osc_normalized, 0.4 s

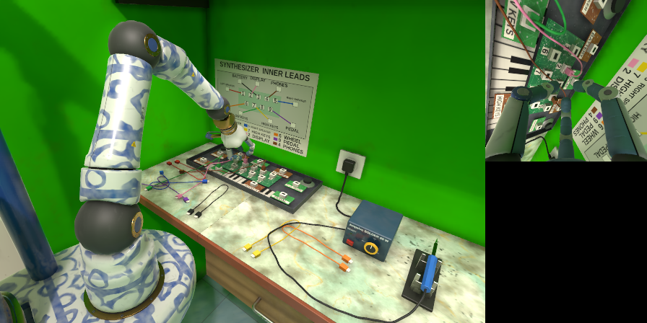R 602 215 972, 55 12 -83, 83 3 56, 26, tips 0 -21 147, 18 11 147, -18 10 147. Base. Camera -34 -445 1427, 61 63 -47, 73 -68 3

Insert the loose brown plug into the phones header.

[-0.256, 0.162, 0.200, 0.316, 0.400, -0.359, 0.65, 0.000, 0.000, 0.000, 0.000, 0.000, 0.000, 0.000, 0.000, 0.000, 0.000, 0.000, 0.000]
